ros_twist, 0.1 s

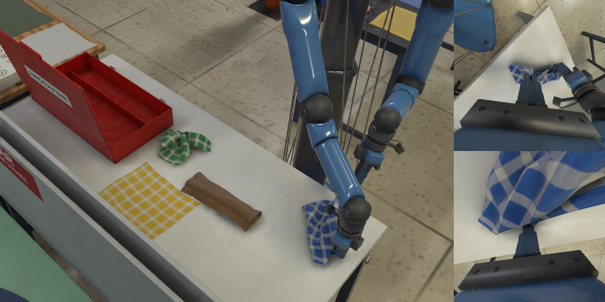R 566 -34 14, 0 0 -100, -72 70 0, 0. L 382 21 155, 25 -23 -94, 97 -1 26, 2. Base. Camera 1374 -416 1305, -69 1 -72, -1 100 3

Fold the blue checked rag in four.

right_twist: {linear: {x: 0.000, y: 0.000, z: 0.000}, angular: {x: 0.00, y: 0.00, z: 0.00}}
right_gripper: {position: 0.004}
left_twist: {linear: {x: 0.000, y: -0.007, z: 0.051}, angular: {x: -0.11, y: -0.10, z: 0.09}}
left_gripper: {position: 0.000}
cmd_vel: {linear: {x: 0.000, y: 0.000}, angular: {z: 0.00}}
